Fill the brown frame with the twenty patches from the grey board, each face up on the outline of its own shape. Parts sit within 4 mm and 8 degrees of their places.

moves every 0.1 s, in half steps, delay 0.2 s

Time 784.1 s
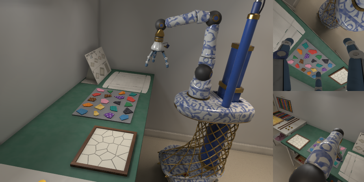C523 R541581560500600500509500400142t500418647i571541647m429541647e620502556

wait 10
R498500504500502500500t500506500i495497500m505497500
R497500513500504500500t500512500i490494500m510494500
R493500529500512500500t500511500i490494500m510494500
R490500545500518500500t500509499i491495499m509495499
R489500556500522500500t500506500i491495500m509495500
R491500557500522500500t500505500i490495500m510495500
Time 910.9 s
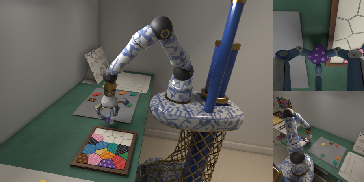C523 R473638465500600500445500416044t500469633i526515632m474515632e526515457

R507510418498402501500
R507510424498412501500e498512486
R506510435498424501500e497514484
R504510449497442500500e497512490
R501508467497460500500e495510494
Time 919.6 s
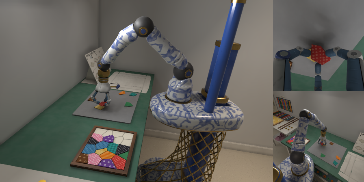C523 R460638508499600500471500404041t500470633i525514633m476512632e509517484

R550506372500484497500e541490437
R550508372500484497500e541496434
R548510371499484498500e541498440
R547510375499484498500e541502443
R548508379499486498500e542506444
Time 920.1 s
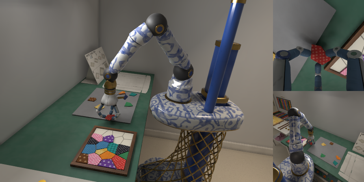C523 R474640472500600501485501401041t500470633i525514633m476512632e522513466

R544508390499488498500e540508451
R535506405500488500500e533510459
R526504428500490500500e524508469
R519504451497494500500e516506479
R511502473e507504489
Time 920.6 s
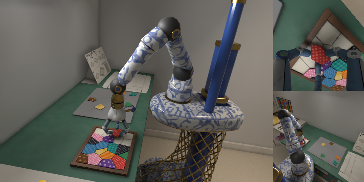C523 R485642442500600501498501400041t500470633i525514633m476512632e533515451

R504500489
R502500496
hold
hold
Rm506501498
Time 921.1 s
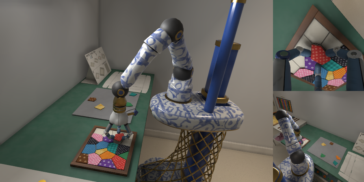C523 R487643436500600500500500400041t500470633i525514633m476512632e536516448

hold
hold
R497504500m505500498
R495510497500498500500
R496510498
R498510501
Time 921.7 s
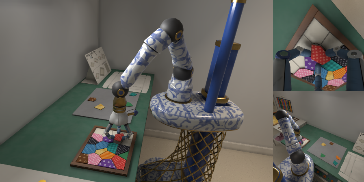C523 R487643436500600500500500400041t500470632i526514633m476513632e535516448

hold
R500504500
hold
hold
Ri493497496
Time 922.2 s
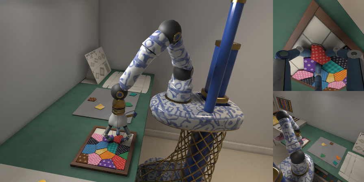C523 R486645436500600500501500400041t500470632i526514633m476513632e534518447

hold
Rt500501500i495498497m504500499
Ri498499500m501500500
R500498500500502500500t500499500i501500500m499500500
R500494500t500498500i501501500m499501500
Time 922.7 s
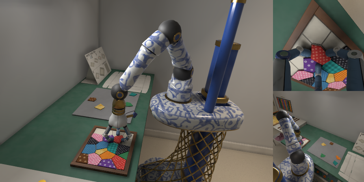C523 R486645436500600500501500400041t500470633i526514632m476513632e534518447

R500488500t500497500i502501500m498501500
R501478507500504500500i502502501m496503501
R503468519502510499500
R506470547502524499500
R510478575500542500500
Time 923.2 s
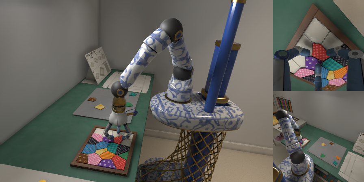C523 R486642437500600500497500400047t500468633i528515633m474515633e535516448

R515484605500558500500t500500501i500501500e505470537
R517486626502570499500e501472541
R518488636502574499500e493474548
R519492641502576499500e487478550
R519496641502576499500e480486548
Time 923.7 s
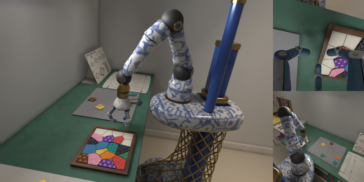C523 R490636463500600499449499414049t500467634i528516633m472516633e537507458

R519498641502576499500
R519502641502576499500
R519504641502578499500
R519508641502576499500e450516550
R519512641502576499500
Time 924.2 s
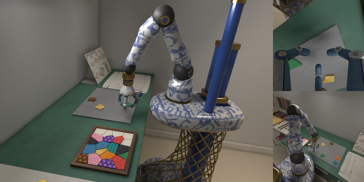C523 R497636502500600499404499471049t500467634i528516633m472516633e530504474

R519514641504576499500
R520516640503576500500
R522516638502576499500e440546571
R519514635502572499500e444554570
R518514621500566500500e456550568
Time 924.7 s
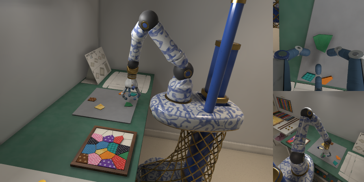C523 R503639541500600499410500544049t500467634i528516633m472516633e515510492

R516512604500556500500e467546564
R511508579503542500500
R508506553503530500500
R505502527500516500500
R500500513500506500500
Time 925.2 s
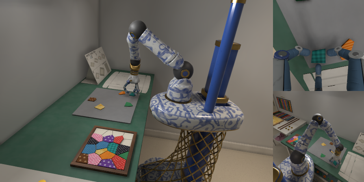C523 R507642570500600500445500584049t500467634i528516633m472516633e503524510

R500500506
hold
hold
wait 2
R503508495t500498502i502501502m498502502
R508516491500502500500
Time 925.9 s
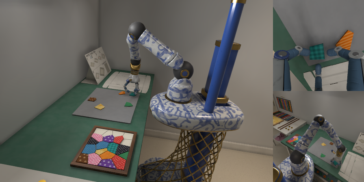C523 R507643573500600500450500586049t500467634i528516633m472516633e502525513

R505516493
R503516497m499500501
R502512499
hold
R499506498
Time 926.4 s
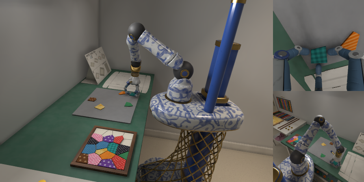C523 R509646571500600500450500587053t500466636i530517635m471517635e502527514

hold
Rm499500502
hold
Rt500502499i498499498m502498499
Rt500505497i496497497m504497498
R499508498
Ri496498499m504498499
Rt500497502i499500500m501500500
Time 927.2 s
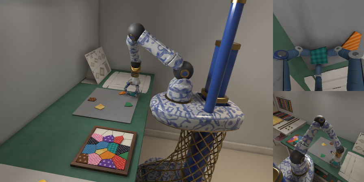C523 R509647571500600500450500587047t500469633i527516633m473515633e502527514

Rt500500501i496498499m503498499
Rt500502501i495497498m504498499
R499498498t500502500
R500492497501498502500t500503499m505497499
R499480493501494502500t500504498i494496497m505497498
R499468483500488500500
R497472453500468500500e517468457
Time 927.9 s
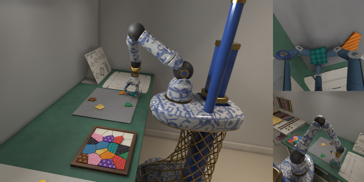C523 R508646571500600500450500587044t500468634i526515633m475514632e502526514

R494480421500446500500
R491484390500426500500
R490488370500412500500t500504497i495495498
R490490360500404500500
R487492357500402500500e557456431
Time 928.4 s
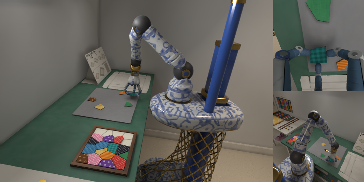C523 R507640554500600500420500560043t500469634i526516632m476513632e509515502

R480494358500402500500e548470433
R473498358499404498500e542480438
R480500358499404498500e539486444
R490502354498402501500i496494497e539490447
R500504354498402501500e536494449
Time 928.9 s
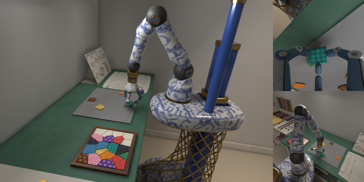C523 R502638515500600501405500470043t500468633i526515633m476513632e524504483

R506506357497404500500e533500449
R502508360497404500500
R494510359497404500500
R490508360497404500500
R489508366497406500500
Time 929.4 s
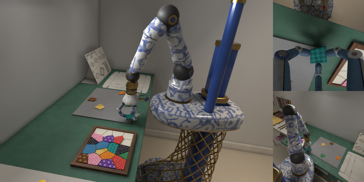C523 R501640475500600501469501405044t500468633i526515633m476513632e535504467

R491508377497416500500e510526453
R492508394498428501500
R493506420498446501500
R495502447497462500500
R494500471497480500500m502498499
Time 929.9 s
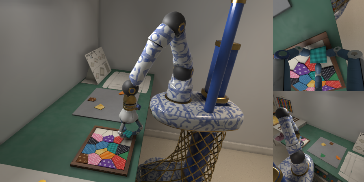C523 R498642439500600501551501414044t500468633i526515633m476513632e538510453

R497500487500492500500
R500500497500498500500
R500500500
hold
hold
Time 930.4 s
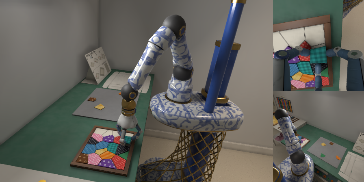C523 R497643431500600501567500426044t500468633i526515633m476513632e538513450

hold
R501504502500498500500
R501508502500496500500
R501510502500496500500
R500510500
R500506500
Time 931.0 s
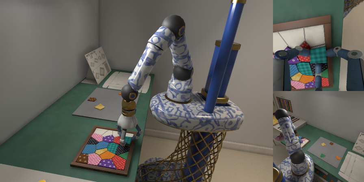C523 R497644431500600500568500426044t500468633i526515633m476513632e537513450

R500502500
hold
hold
R500500500t500502499i498497499m501499500
R502500499t500501500i499500500m501500500
R502496499t500499500i501501500m499501500
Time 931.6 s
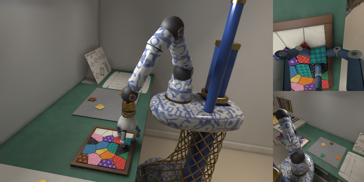C523 R497645431500600500568500427044t500468633i526515633m476513632e536514450

R498488501t500498502i502501500m498501500
R496474508500504500500
R493462516500510500500t500500501i502501501m496502502
R479466541500528500500m497502502
R463476571500550500500
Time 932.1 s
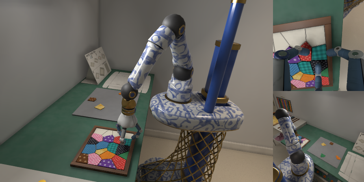C523 R497641432500600500567500425047t500466635i528516633m475514632e538512451

R449484598500570500500e482490528
R439488617502584499500m499501500e472498526
R435492625502590499500e461506528
R432500627502592499500e454514526
R432504627500592500500e447524524
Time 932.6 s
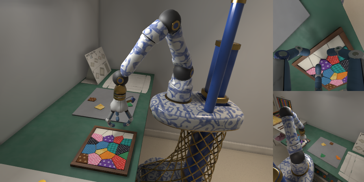C523 R484636457500600500512500401049t500467634i528516634m472516634e534508459

R435508628500590500500
R436512626502588499500
R435516622503588500500
R442516611503580500500e440550524
R452516595500568500500e447548524
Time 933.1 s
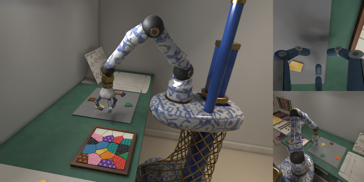C523 R466638492501600499430500428050t500467634i528516634m471516634e518515467

R463514571500550500500
R476510549501534502500
R488506529501520502500
R495502512501510502500
hold
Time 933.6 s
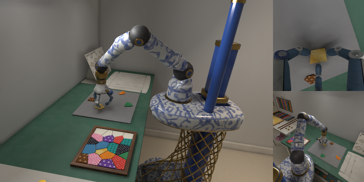C523 R456641513500600500404500472050t500467634i528516634m471516634e505527474

hold
R500500500
hold
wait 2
R495506504t500496504i504503505m496502505
R492514506500498500500
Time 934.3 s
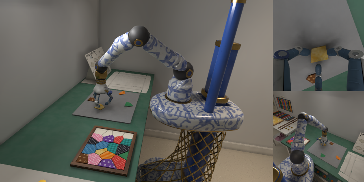C523 R455642514500600500403500474050t500467634i528516634m471516634e504528475

R494518505t500496504i503502504
R498516501
R500512500
R500506500
hold
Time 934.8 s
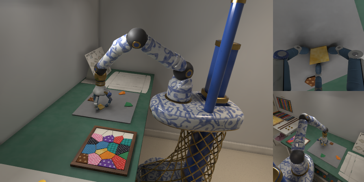C523 R454645515500600500404500474059t500463639i533519639m467518639e502530476

hold
R500508500t500501499i497498497m503499497
R500512500t500505494i496497494m505498494
R500512500i496497494m505497495
Ri496498496m504497497
R499504498498500501500t500501502i498500500m501499500
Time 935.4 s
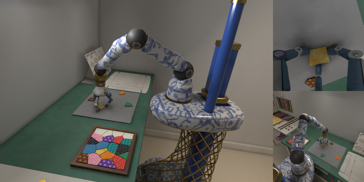C523 R454646515500600501404501474051t500466634i529517635m471517634e502531476

R499502498t500501504i496498500m504498500
R499498498
R499492498t500503501i494496497m506497497
R499478493500502500500t500504498i496497497
R501464483500508500500t500506497i495496497m505497497
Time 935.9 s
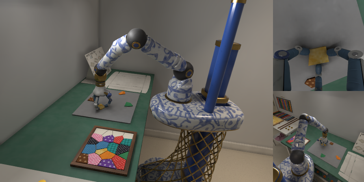C523 R454646515500600500404500474049t500466637i527516634m473516634e502531476

R508468460500522500500t500506496m503498498e524484464
R510478434500536500500i496495498m502498499e530490446
R513486406500548497500e537496432
R517492387500558497500i497494498e544502422
R518498378502564499500e548508418
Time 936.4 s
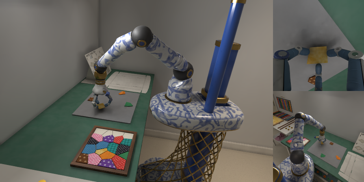C523 R455639504500600500400500495047t500466635i526517633m475515632e507527469

R518502378502564499500e549514422
R518506381499564498500e549522428
R517510384499562498500e547526435
R515512393499556498500i497493498m501498500e542526444
R512514409500550500500
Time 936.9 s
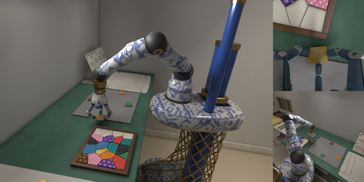C523 R460639470500600500415500553047t500466635i527517633m475515632e521530447

R512512433502538499500
R508508454499526498500
R502506475497514500500
R501502489500506500500
R502500496500502500500
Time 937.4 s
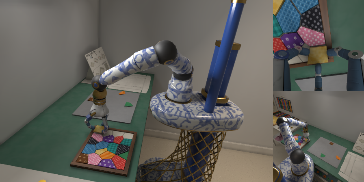C523 R463642450500600500440500580048t500466635i528516634m475514632e530536436

hold
hold
hold
hold
R498504510500492500500
R499506517500486500500
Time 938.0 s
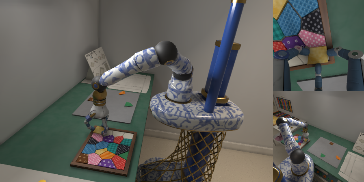C523 R463642449500600500441500581048t500466635i528516634m475514632e530537435

R500508513500490500500
R500508506
hold
R500502500
hold
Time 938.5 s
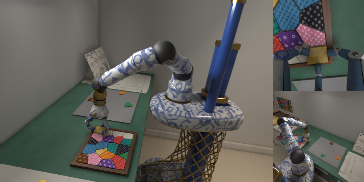C523 R463644452500600500436500576048t500466635i528516634m475514632e529537436

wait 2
Rt500503499i498497498m501500500
Rt500500501i499500500m501500500
R500494500t500499501i501500501m499500500
R500484503t500498501i502501503m498501500
R501474507500498500500t500497503i503502504m496502502
